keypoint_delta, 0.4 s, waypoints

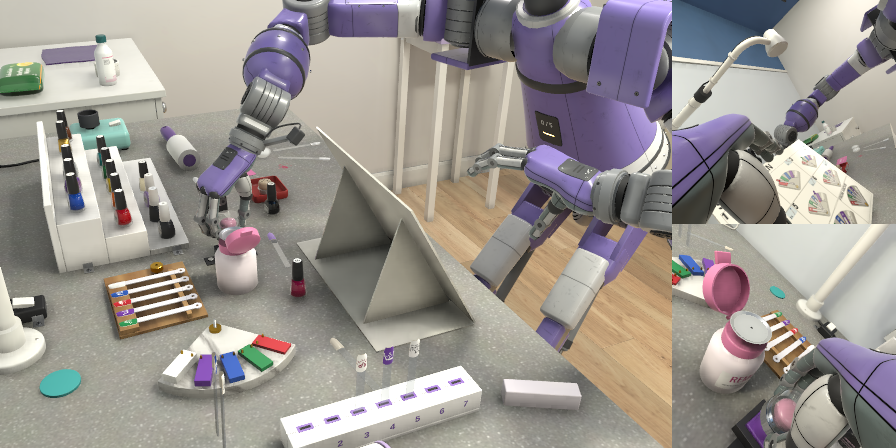R -181 552 986, 0 100 0, -72 0 -69, 35, tips 14 22 124, 24 71 125, 7 72 125, -10 40 60. L 244 404 808, -45 73 51, 60 68 -43, 96, tips 15 12 123, 21 -106 124, 4 -106 125, -13 -107 122. Base. Camera 613, 0 48 88, 100 -1 0

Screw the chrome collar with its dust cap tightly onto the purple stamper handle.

R500500500499500462499500536t503517497i499492498m499491498r500501497 L500500500 B500500500
